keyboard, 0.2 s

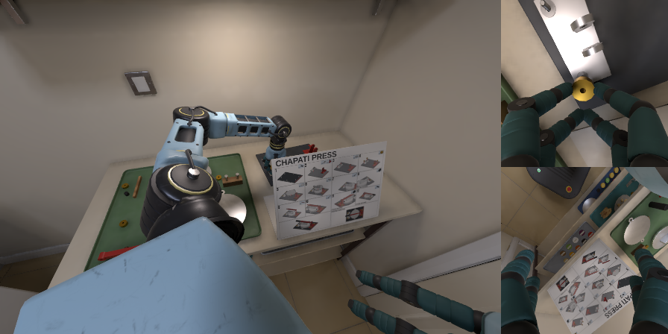R 196 282 1, -19 92 34, -82 -34 46, 112, tips 19 -66 131, 19 66 131, -19 66 131, -19 -66 131. L 104 554 523, 0 100 0, 99 0 -14, 19, tips 19 16 130, 19 -20 130, -19 -6 131, -19 4 131. Base. Head 60 46. Camera 1438, 0 72 70, 100 0 0

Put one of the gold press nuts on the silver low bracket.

L> f2 x15
